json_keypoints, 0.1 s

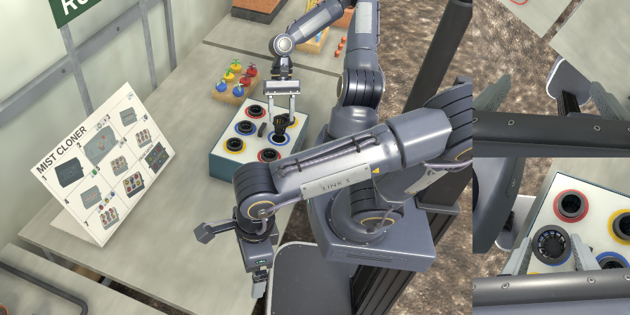R 275 -202 194, -12 55 -82, 98 21 0, 53. L 320 400 325, 0 0 -100, 35 -94 0, 110. Base. Camera 312 792 1025, 7 -69 -72, -99 -13 3
{"right": {"points": [288.5, -268.1, 292.7, 239.1, -209.0, 193.8, 310.3, -194.1, 193.9]}, "left": {"points": [319.6, 399.9, 445.2, 342.5, 338.9, 325.3, 297.3, 460.9, 325.2]}, "base": [0.0, 0.0, 0.000]}

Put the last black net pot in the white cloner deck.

{"right": {"points": [291.3, -267.6, 281.5, 241.2, -210.3, 182.5, 308.1, -193.3, 182.5]}, "left": {"points": [320.2, 399.6, 445.1, 343.0, 338.7, 325.2, 297.8, 460.6, 325.1]}, "base": [0.1, 0.0, 0.000]}
